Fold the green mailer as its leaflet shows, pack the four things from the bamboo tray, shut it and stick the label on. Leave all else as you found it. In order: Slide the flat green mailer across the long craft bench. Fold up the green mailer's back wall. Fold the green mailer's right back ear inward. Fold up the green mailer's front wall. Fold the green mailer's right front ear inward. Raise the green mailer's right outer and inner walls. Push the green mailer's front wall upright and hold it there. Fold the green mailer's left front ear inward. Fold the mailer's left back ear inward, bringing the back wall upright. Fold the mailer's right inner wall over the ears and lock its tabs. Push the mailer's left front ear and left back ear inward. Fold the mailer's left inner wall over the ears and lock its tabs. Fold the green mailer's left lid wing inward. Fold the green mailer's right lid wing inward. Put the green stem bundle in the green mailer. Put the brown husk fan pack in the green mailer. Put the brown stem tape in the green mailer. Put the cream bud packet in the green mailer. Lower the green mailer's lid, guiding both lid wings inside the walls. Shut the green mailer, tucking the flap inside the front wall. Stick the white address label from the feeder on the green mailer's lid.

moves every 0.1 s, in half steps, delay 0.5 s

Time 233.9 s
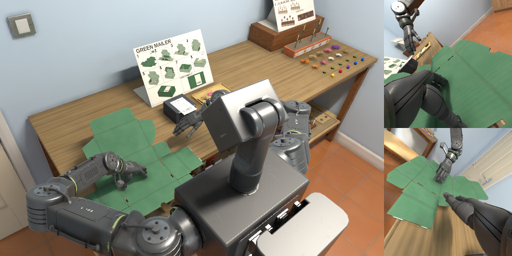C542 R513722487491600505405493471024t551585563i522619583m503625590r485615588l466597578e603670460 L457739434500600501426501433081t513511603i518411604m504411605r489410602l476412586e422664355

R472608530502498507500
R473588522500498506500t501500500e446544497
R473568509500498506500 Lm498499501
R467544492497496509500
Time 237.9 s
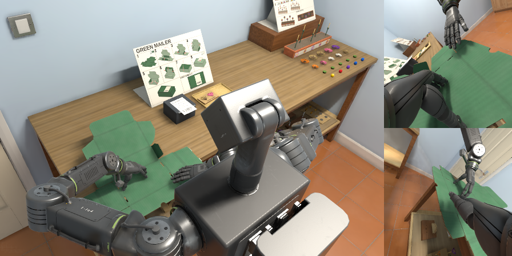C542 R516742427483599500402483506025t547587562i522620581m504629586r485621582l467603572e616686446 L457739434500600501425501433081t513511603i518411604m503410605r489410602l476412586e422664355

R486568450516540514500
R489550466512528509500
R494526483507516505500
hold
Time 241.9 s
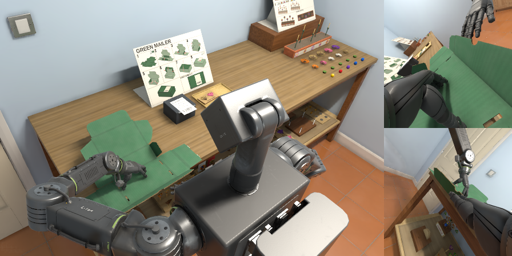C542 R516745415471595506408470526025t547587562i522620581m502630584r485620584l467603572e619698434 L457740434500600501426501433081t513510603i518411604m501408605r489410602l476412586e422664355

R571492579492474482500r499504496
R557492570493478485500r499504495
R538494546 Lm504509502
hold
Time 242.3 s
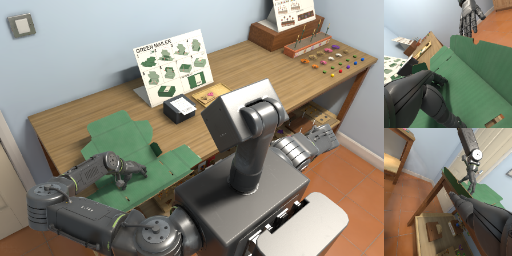C542 R528746422481598495402482508025t547587562i522620581m503629585r486618586l467603572e625681442 L457740434500600501426501433081t513510603i518411604m503409604r489410602l476412586e422664355

hold
Lm503509503
hold
hold
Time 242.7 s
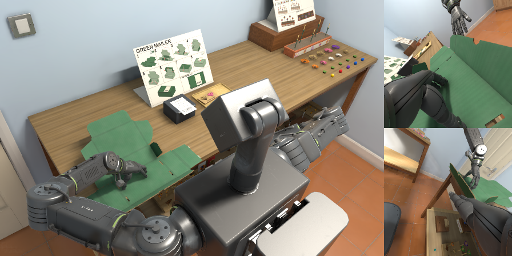C542 R541745436494599488401493492025t547587562i522620581m503629585r485619585l467603572e629662445 L457740435500600501426501432081t513510603i518411604m504409605r489410602l476412586e422664355

Lm503510502
hold
R499498497
Lm502510502
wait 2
R499500497
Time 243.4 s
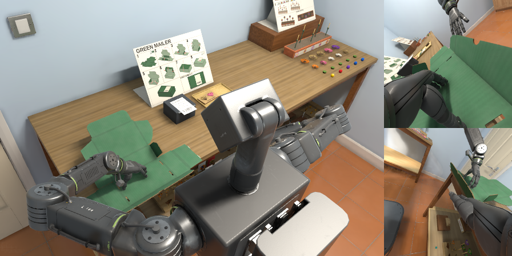C542 R542744437495599487401493491025t547587562i522620581m503629585r485619586l467603572e629661445 L457739435500600501426501433081t513510603i518411604m504410605r489410602l476412586e422664355

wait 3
R499498497
hold
hold
R490504516500502500500 Lm502510502
R473514544499508497500
R461518560499508497500
R459512560
R459496553496492499500e462516529
R454476549491480501500e457518529
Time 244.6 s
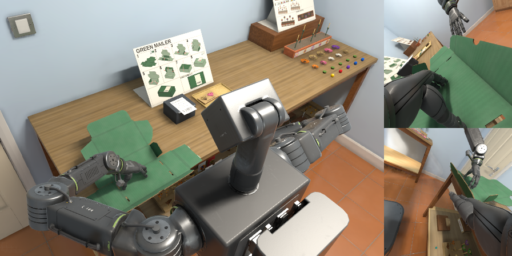C542 R542744436495599488401494491025t547587562i522620581m503629585r485619586l467603572e629661445 L457739435500600501426501433081t513510603i518411604m504410605r489410602l476412586e422664355

R447458547489470500500e452518531
R439446544491470501500e448518532
R433442533491472495500r499503496e438514537 Lm502509502
R425446519491474488500
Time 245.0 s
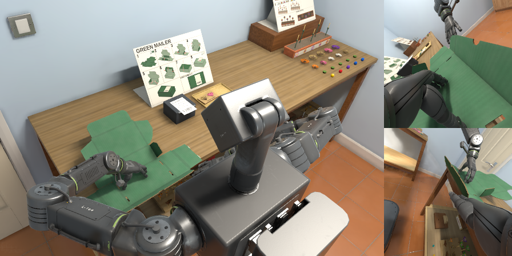C542 R536747446495599486400495494025t547587562i522620581m503629585r485619586l467603572e625666448 L458739435500600501426501433081t513510603i518411604m504410605r489410602l476412586e422664355

R425454500488474481500
R430462483488476474500
R439472469488478470500m500502497
R447482459489480466500
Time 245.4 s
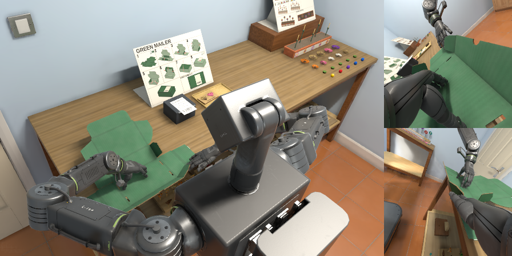C542 R526739455499598480403495477024t547587562i522620581m504628587r485619586l467603572e614669455 L458739434500600501426501433081t513510603i518411604m504411605r489410602l476412586e422664355

R457492448492482463500m501502497
R468500437495484460500m501501499
R480504444500490466500i501499501
R492504465501494479500
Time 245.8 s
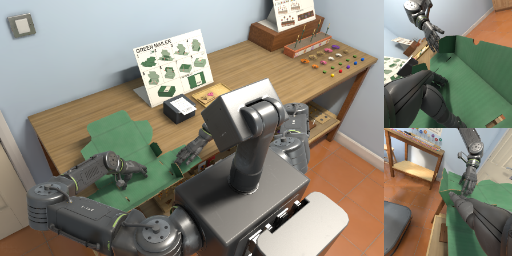C542 R515732453516595474407505463024t547587562i522620581m503628587r485619586l467603572e599672461 L458739434500600501426501433081t513510603i518411604m504410605r489410602l476412586e422664355

R503498499502500501500i501500500m500499501 Lm501509502
R512492530503504520500i500501500
R524490549507510532500
R535496551508516537500
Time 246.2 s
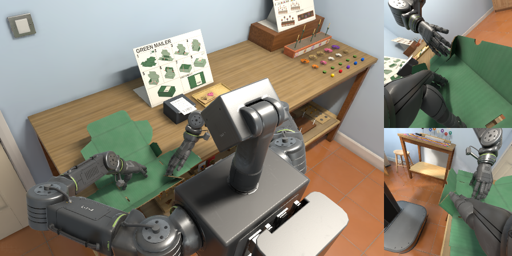C542 R510732445537589472414521454025t547587562i522620581m504629585r485619585l467603572e587673464 L458739434500600501426501433081t513510603i518411604m504410605r489410602l476412586e422664355

R544504548510520536500
R551510540511522534500i500500499
R573518529510524531500
R600528513508526531500i500500499 Lm502510503
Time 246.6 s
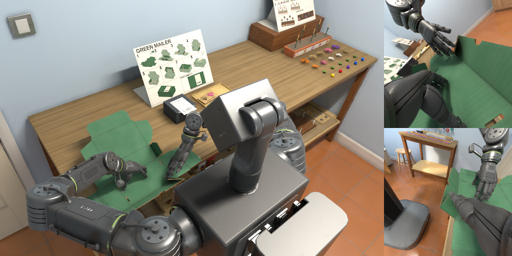C542 R510731446536590473413521455025t547587562i523621581m504629585r485619585l467603572e585673464 L457740434500600501426501433081t513510603i518411604m503410605r489410602l476412586e422664355

R621536502507526528500
R630540494505526527500i500500501
R606532496503520520500
R563520497502512511500
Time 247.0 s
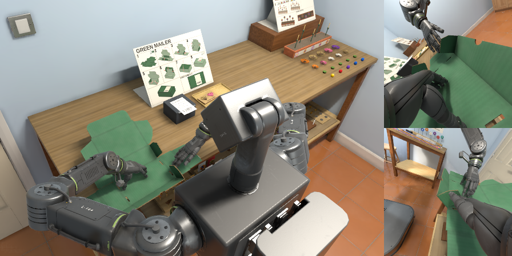C542 R517732454513596476406504466024t547587562i522620582m504628586r485619585l467603572e600672461 L458739434500600501426501433081t513510603i518411604m503410605r489410602l476412586e422664355

Lm502509502
hold
hold
Lm502509501
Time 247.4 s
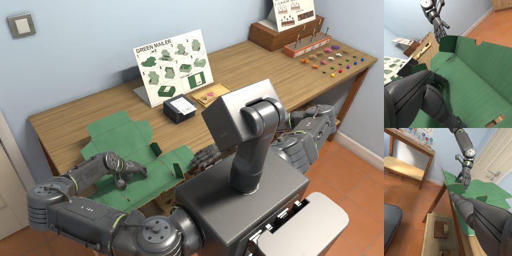C542 R538739454490597480402487482025t547587562i523621581m504628586r485619585l467603572e625663448 L458739434500600501426501433081t513510603i518411604m503411606r489410602l476412586e422664355

hold
hold
hold
hold
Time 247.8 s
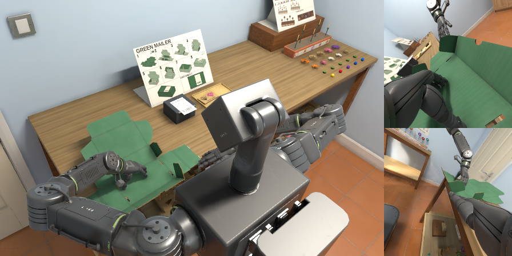C542 R541740454488597480402485484025t547587562i522621582m504628586r485619585l467603572e627662447 L458740434500600501426501433081t513510603i518411604m503410605r489410602l476412586e422664355

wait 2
R517520487500506506500
R534542478498512512500
R534564476498514518500 Lm502509503
R521576484497512520500
R503578492498508523500
R489572500499506521500e486572491
R477552515500506517500e485572488
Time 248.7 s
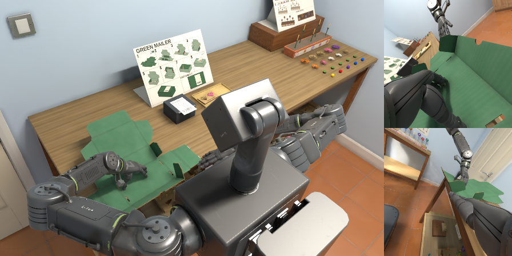C542 R543743453485597480403482487025t547587562i522621582m504628586r485619585l467603572e628661446 L458740434500600501426501433081t513510603i518411604m503410605r489410602l476412586e422664355

R471532528500504511500e484562490
R469512533500502506500e485544494
R469496531501502504500e486532497
R477474523e496510499 Lm502509502
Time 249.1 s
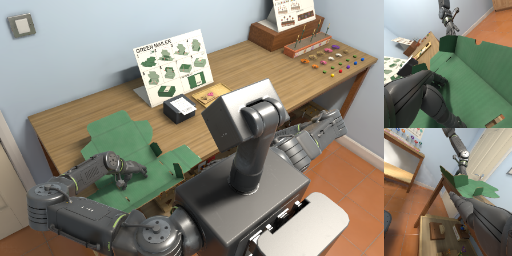C542 R545754451473594479405471492025t547587562i522621582m504628586r485619585l467603572e628666445 L458739434500600501426501433081t513510603i518411604m503410605r489410602l476412586e422664355

R484450515501500503500e509486499
R480428518508494501500e511472504
R473412526513490500500
R459406530517484500500m499500500
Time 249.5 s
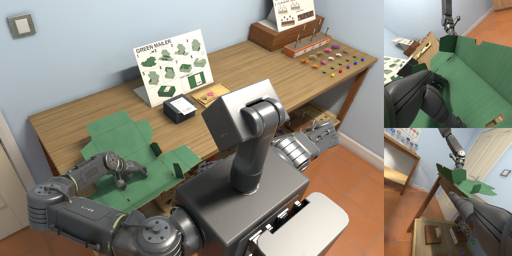C542 R540759456466592479407464494025t547587562i522621582m504628586r485619585l467603572e625677444 L458739434500600501426501433081t513510603i518411604m504410605r489410602l476412586e422664355

R450408526518482498500
R448420515515484499500
R447434504513486498500i500498502m499502498
R443454492510490495500
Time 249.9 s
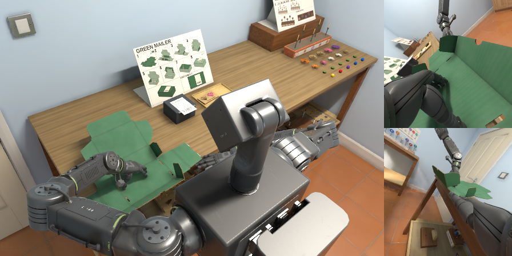C542 R537751459466592481407464492024t547587562i522621582m505627587r485619585l467603572e625676443 L458739434500600501426501433081t513510603i518411604m503411605r489410602l476412586e422664355

R436472483509490493500i497500500m500503497
R425488472510492491500i496501498m500504496 Lm502508501
R419502466509492488500i495501498m501504496
R411518457508494484500i493500500m502505495 Lm503506501
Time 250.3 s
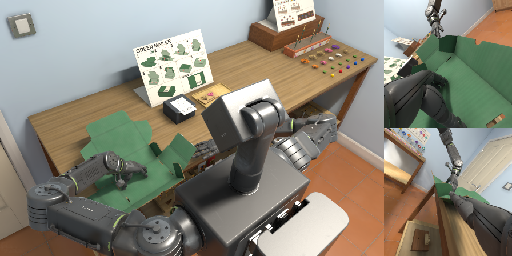C542 R529736464468594487408466479023t547587562i526620583m504626588r485619585l467603572e624672447 L458739434500600501426501433081t513510603i518411604m503411605r489410602l476412586e422664355

R413530453508496479500i492499502m503505495 Lm503504502
R434528465506500483500i489498504m504503496 Lm504502502
R466512481i487498504
R503476497500508494500i485497505m505499501 Lm505501502
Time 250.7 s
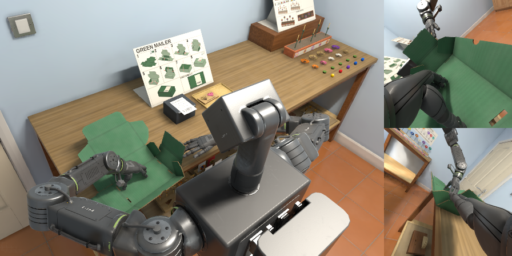C542 R519731461472596490409471471024t547587562i529622579m501627587r485619585l467603572e619674450 L458739434500600501426501433081t513510603i518411604m502413605r489410602l476412586e422664355

R525440503496514492500i483496506m505499502 Lm505501502
R528414493495522485500i483497504m506501499 Lm505500502
R519402477495530479500i485498502m506499500 Lm505500502
R507398464495534473500i488499501m503501498e496456516 Lm504499501
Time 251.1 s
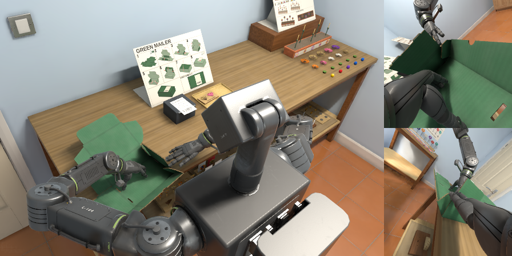C542 R506735454480598494408479467027t547587562i533623576m501632582r485619585l467603572e607681455 L457739434500600501426501432081t513510603i518411604m502414605r489410602l476412586e422664355

R499400457496536469500i500500501m500501498e475466523 Lm502499501
R493398455496536469500i505502499e457472529
R492404457498534470500i507502498e445474533 Lm501499501
R494432470499526478500i506502497m499500500r500502497e454480526
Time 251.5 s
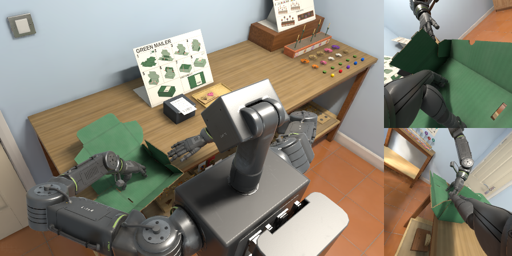C542 R510725454484599494405483474024t547587562i519618583m505630585r485619585l467603572e610676455 L457739434500600501426501433081t513510603i518411604m505413606r489410602l476412586e422664355

Rm498499502
R500490494 Lm500499501
R501498498498500499500 Lm500498501
R501500498 Lm499498501
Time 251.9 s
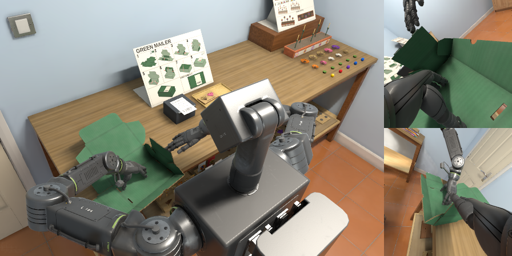C542 R510708446501600494400500495024t547587562i518619584m506630584r485620585l467603572e608670458 L457739434500600501426501433081t513510603i518411604m506412605r489410602l476412586e422664355

hold
Lm499497501
Lm498497501
hold
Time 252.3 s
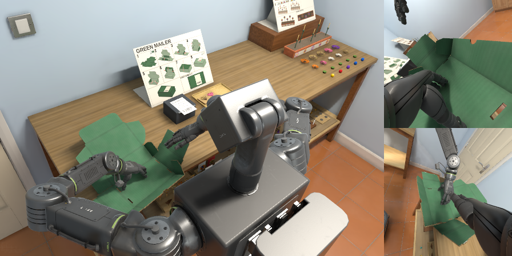C542 R510701444507600494400507504025t547587562i523620581m504630585r485619585l467603572e603667461 L457739434500600501426501433081t513510603i518411604m506412605r489410602l476412586e422664355

hold
Lm498496501
hold
hold
hold
Lm497496500
Lm497495500
hold
hold
Lm497495500
hold
hold
Lm497494500
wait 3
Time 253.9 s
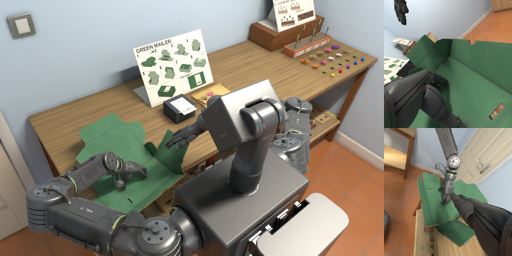C542 R510701443507599493400507503025t547587562i523620581m504629586r485619585l467603572e602667461 L457739434500600501425501433081t513510603i518411604m504411605r489410602l476412586e422664355

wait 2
Lm496494500
hold
Lm497494499
Lm498496500
Ri500500501 L503512499m498497500
Rt510492505i499496506m500497503
Rt519470519i497489512m500491509r501497502l501499501
Rt510445534i496476519m500477516r502490509l503496505 Lm498498501
Rt480427537i496476516m500467516r503478514l506490510 Lm499499501
Rt454430524i498480511r503480511l508487512
Rt459455509m500485503 Lm499499501
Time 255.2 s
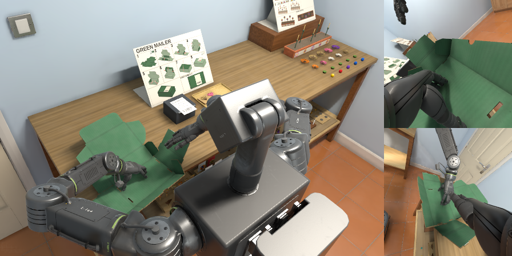C542 R510701443507599493400507503025t547587562i523620581m504629586r485619585l467603572e602667461 L457740434500600501425501433081t513510603i518411604m503408605r489410602l476412586e422664355

Rt476475499m500493501r501493502 Lm499500501
Rt489490497r500495501
Rt493496498l501499501
Lm500500501
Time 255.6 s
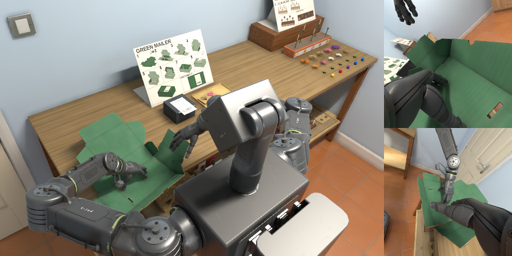C542 R510701443507599493400507503061t551524601i518596601m504600604r488602599l471596579e603667461 L457740434500600501425501433081t513510603i518411604m502408605r489410602l476412586e422664355

R499500502t498500500 Lm500501501
R486504531501492503500
R469508567502482507500
R455514599503474510500
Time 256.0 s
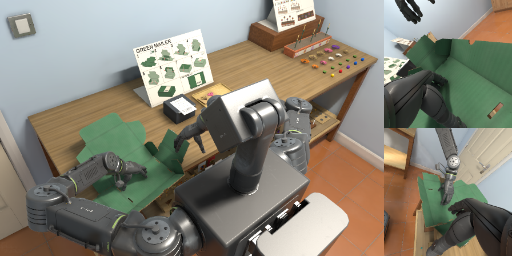C542 R510701443507599493400507503081t517490604i518589604m504590606r489592602l475588585e603667461 L457740434500600501425501433081t513510603i518411604m503409605r489410602l476412586e422664355

R450516612503470510500 Lm500502501
R447516615505470510500 Lm500502502
R447514617505470510500
R448514613504470512500 Lm500502502
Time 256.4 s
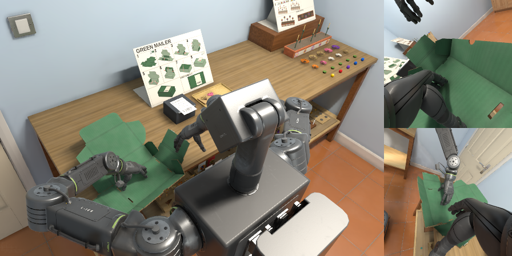C542 R509701445507600493400507502081t513489603i518589604m504589606r489590602l476588586e602667461 L457740434500600501426501433081t513510603i518411604m503409605r489410602l476412586e422664355

R449514609504472512500
R455518592505474510500
R464522576505478508500 Lm500503502
R477536551504486506500 L503510497493500506500
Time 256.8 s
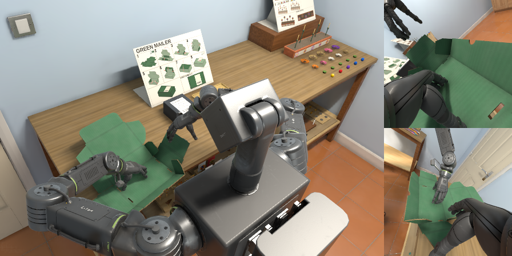C542 R501704462503600495401502486081t513489603i518589604m504589606r489590602l476588586e596670463 L457740434500600501426501433081t513510603i518411604m503409605r489410602l476412586e422664355

R491552531503492503500e474514497 L503506499490500511500
R501576515503496503500 L503502499486500514500
R505594508501498503500 L503500499484500513500
R515580499 L503502499487500512500m500504501
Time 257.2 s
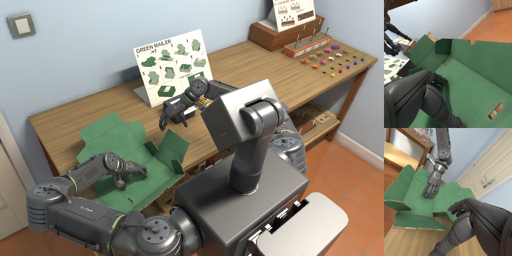C542 R492707483497600496406496467081t513489603i518589604m504589606r489590602l476588586e580673465 L457740434500600501426501433081t513510603i518411604m503409605r489410602l476412586e422664355

R524548487501502503500
R531516479502504501500
R534502476
R534498476500504500500
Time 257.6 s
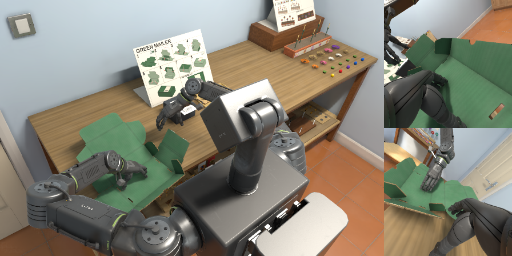C542 R489715488495600497408495462081t513489603i518589604m504589606r489590602l476588586e576675464 L458739434497600499426497433081t513510603i518411604m503409605r489410602l476412586e422662357

R532500476500504500500
R526498482500504500500
Lm499504502
R503486499498504499500m501499500 L497510497500500500500m498505502
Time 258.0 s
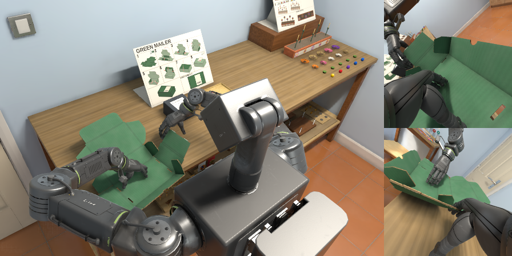C542 R493725487494600498407494463081t513489603i517590604m504589606r489590602l476588586e582680462 L458738434493600495426492433081t513510603i518411604m504410605r489410602l476412586e423659359

R494470504498508499500 L498514495503500497500
R492452504501510498500m502497500 L498518495505500493500
R496440499501510498500m500499500 L496520494505498491500m497505501
R500426494501510496500e507464511
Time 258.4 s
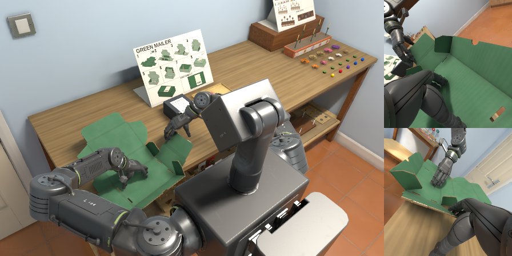C542 R498725483494600498406494465081t513489603i518589604m503591605r489590602l476588586e588680462 L458738434493600495426491434081t513510603i518411604m505409605r489410602l476412586e423659359

R505416487500512494500
R513432460499516491500 L497514497497500501500
R519458426497520490500 L497512497497500503500m497505502
R525482398495522490500
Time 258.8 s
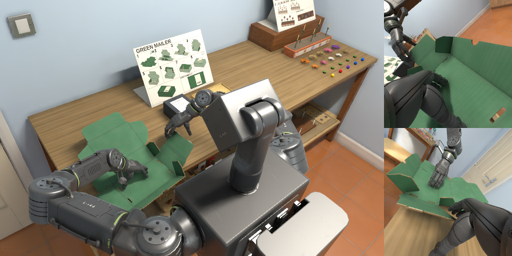C542 R498721484494600498405494469081t513489603i518589604m504590605r489590602l476588586e589678462 L458739434496600498425496434081t513510603i518411604m504410605r489410602l476412586e423661357

R525490386493524489500 L499512497
R524494381491526490500 Lm497506502
R525494379491526490500
R525494379491526488500
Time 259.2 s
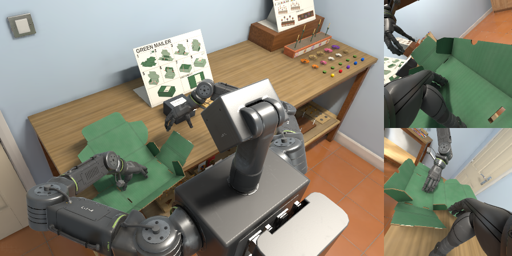C542 R499708481497600499403497476081t513489603i518589604m503589605r489590602l476588586e591672463 L458740434500600501425501434081t513510603i518411604m504410605r489410602l476412586e422664355

R526494384493524489500
R519496413495518492500
hold
R502500482
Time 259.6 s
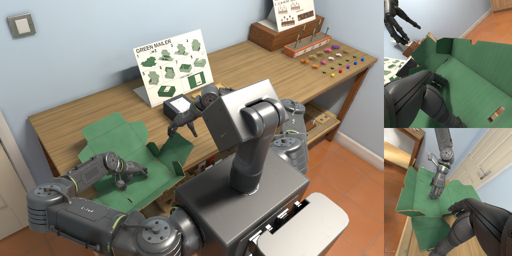C542 R503705463503600497401503490081t513489603i518589604m503589605r489590602l476588586e598670462 L458740434500600501425501434081t513510603i518411604m504410605r489410602l476412586e422664355

hold
Lm497506503
R500500500
hold
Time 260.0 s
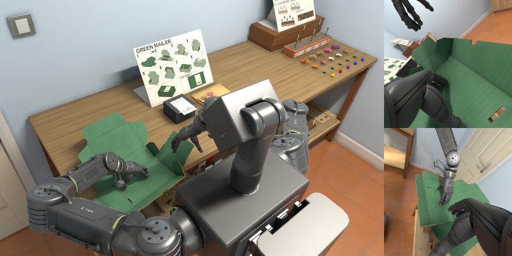C542 R508704443508599492400508505081t513489603i518589604m503589605r489590602l476588586e600670461 L458740434500600501425501434081t513510603i518411604m504410605r489410602l476412586e422664355

hold
R499500502 Lm496506502
hold
hold
hold
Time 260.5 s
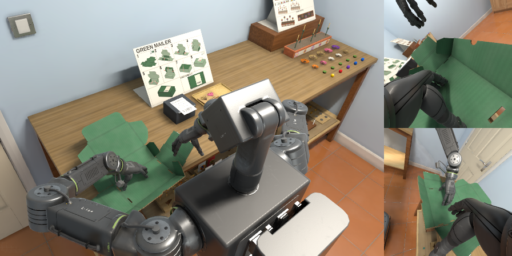C542 R508704442508599491401509506081t513489603i518589604m503589605r489590602l476588586e600670461 L458739434501600501425501434081t513510603i518411604m504410606r489410602l476412586e422664355

Lm497506501
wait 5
R497506497
R476528483500506500500e473512505
R455554466500510500500e447538504
R439570456500512500500e429554502
R436574453500514500500e427560497 Lm497506502
R447572459500512500500
R462570469
